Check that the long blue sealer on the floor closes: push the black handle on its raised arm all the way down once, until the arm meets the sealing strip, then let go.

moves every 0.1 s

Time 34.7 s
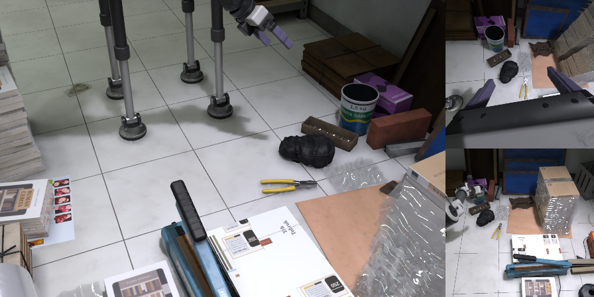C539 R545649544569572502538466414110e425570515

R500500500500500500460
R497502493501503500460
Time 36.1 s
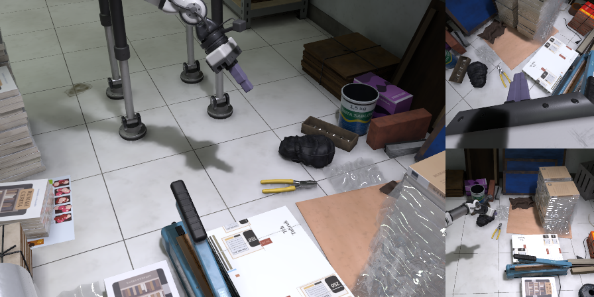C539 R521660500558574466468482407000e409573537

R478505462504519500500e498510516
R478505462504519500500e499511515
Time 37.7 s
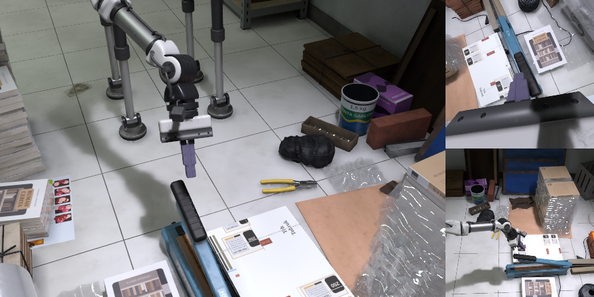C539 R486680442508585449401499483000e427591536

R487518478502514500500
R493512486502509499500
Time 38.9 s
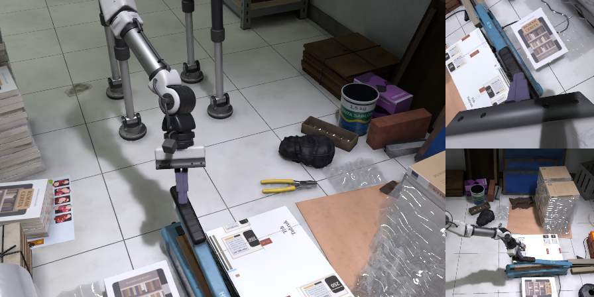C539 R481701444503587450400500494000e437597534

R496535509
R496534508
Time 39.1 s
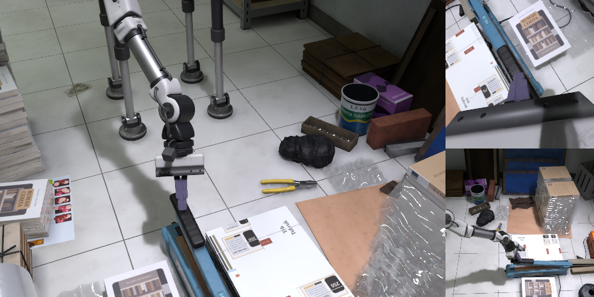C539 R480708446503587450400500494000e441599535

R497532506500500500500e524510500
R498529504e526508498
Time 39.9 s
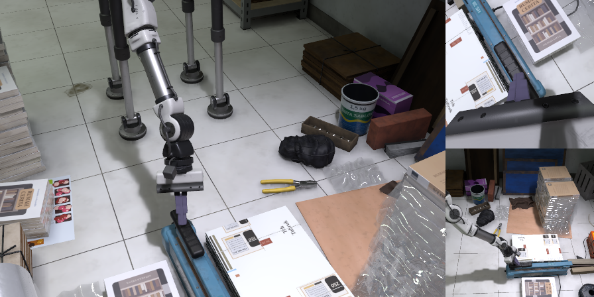C539 R479721448503586449400500494000e454602532

hold
hold
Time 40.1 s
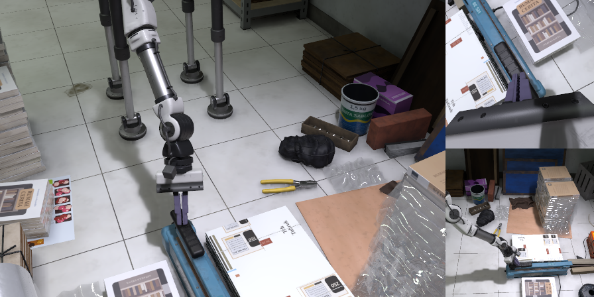C539 R479721448503586450400500494001e454602532

hold
R500501500
R500500500
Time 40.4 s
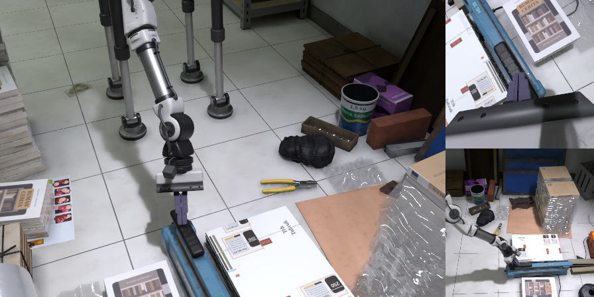C539 R479721448503586450400500494001e453602532

R500499500
R500499500
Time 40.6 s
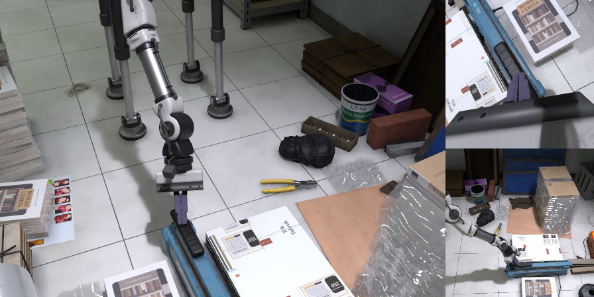C539 R479721448503586450400500494000e453602533

R500499500
hold
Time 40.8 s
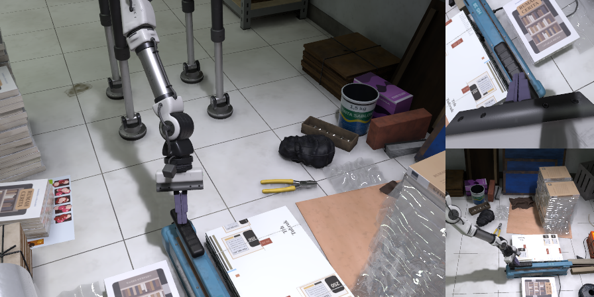C539 R479720448503586450400500494000e452602533

R499499500
R499499500
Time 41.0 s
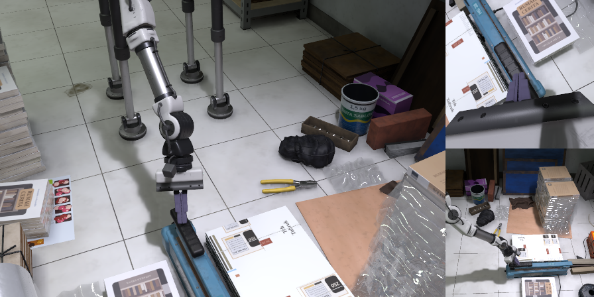C539 R479720448503586449400500494000e452602533

R500499500
R500499500
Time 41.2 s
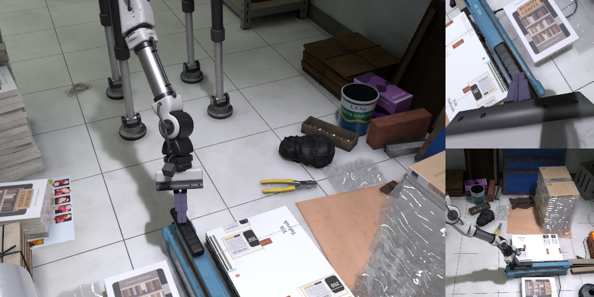C539 R479719448503586449400500494000e451602533

R500496500
R501490500501500501500
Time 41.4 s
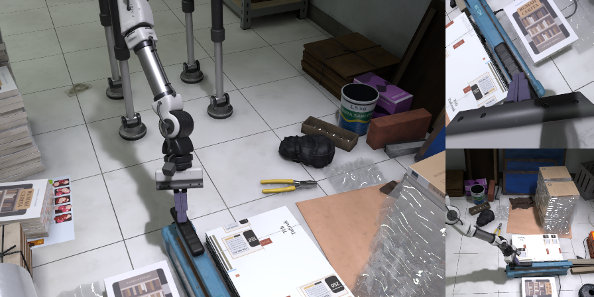C539 R479718448503586449400500494000e450602534

R502480498
R503469495
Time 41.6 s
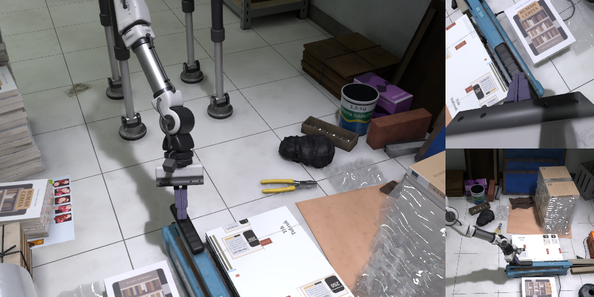C539 R479714447502586450400499494000e447601534

R504461493501500500500e475491504
R505458490e478490501
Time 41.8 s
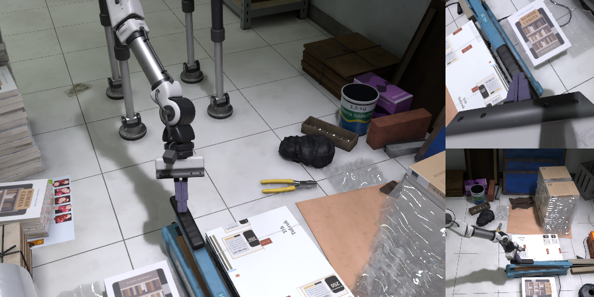C539 R480706446502587450400499494000e441599535

R507458487501500500540
R508459484500500500540
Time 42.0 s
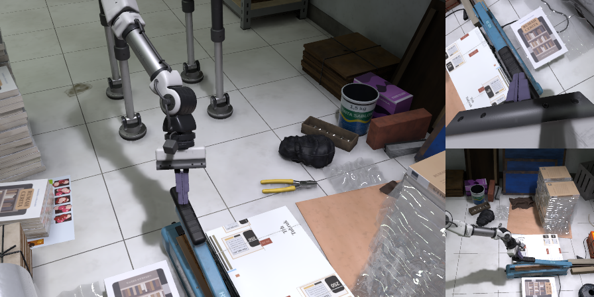C539 R482698443502587450400499494000e437597535

R507456484500500500540
R504451486500500500540
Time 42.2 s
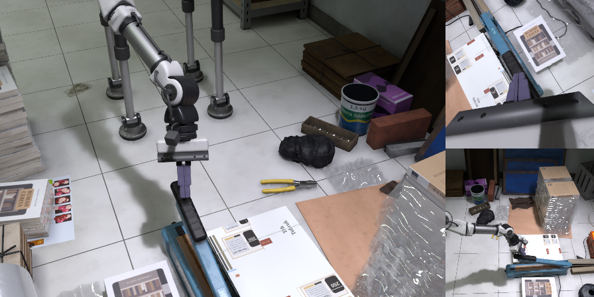C539 R483689440502587450400499494002e435594532

R501449490500500500540e481485496
R501451494500500500540e482487499
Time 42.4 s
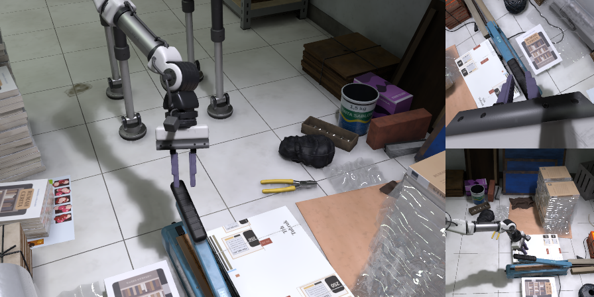C539 R483678437502587450400499494031e430591531

R501457498500500500540
R501465499500500500540
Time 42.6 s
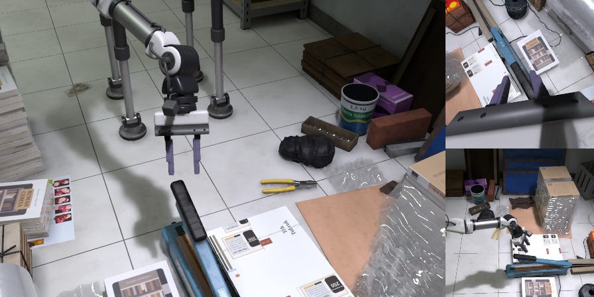C539 R483669436502587450400499494050e427588531

R500477500501500500540
R500489500500500500540
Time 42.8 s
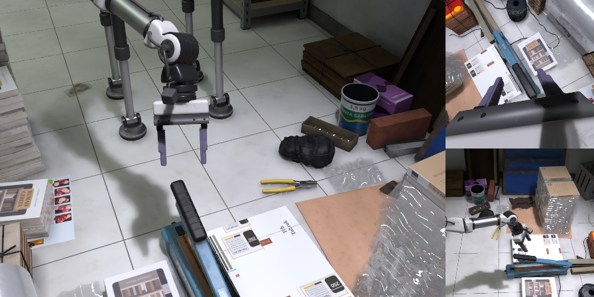C539 R483663436502587450400499494078e425586531

R500497500500500500532
hold
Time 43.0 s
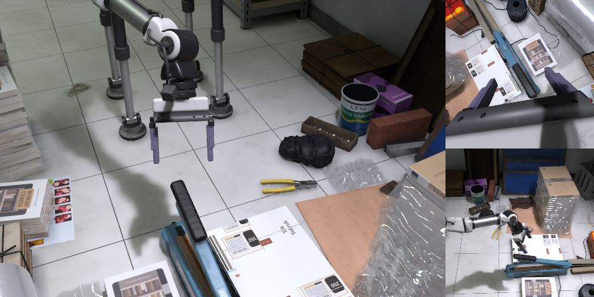C539 R484663436502587450400499494107e425586531

hold
hold
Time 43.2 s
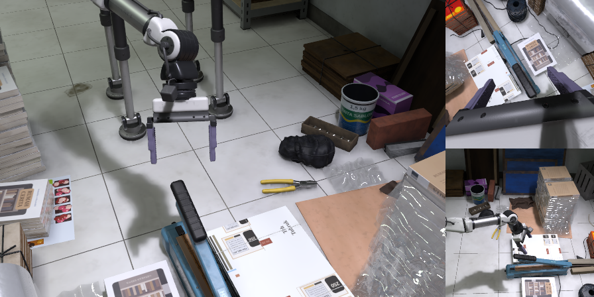C539 R483663436502587450400499494110e425586531

hold
hold
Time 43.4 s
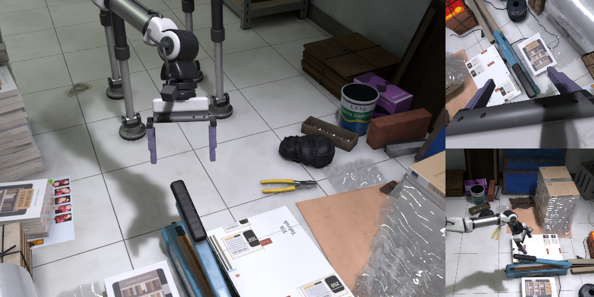C539 R483663436502587450400499494110e425586531

hold
hold
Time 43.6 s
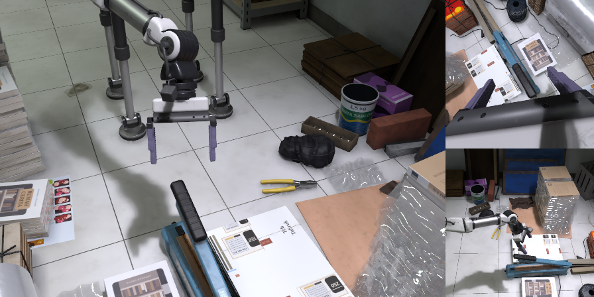C539 R483663436502587450400499494110e425586531

hold
hold
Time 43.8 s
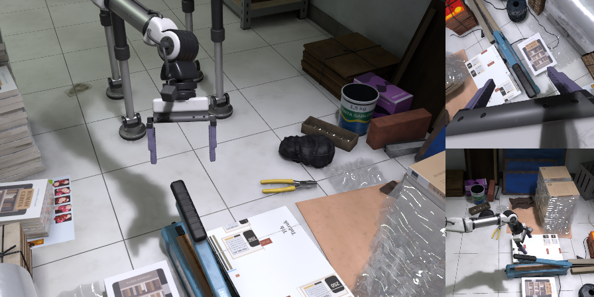C539 R483663436502587450400499494110e425586531

done
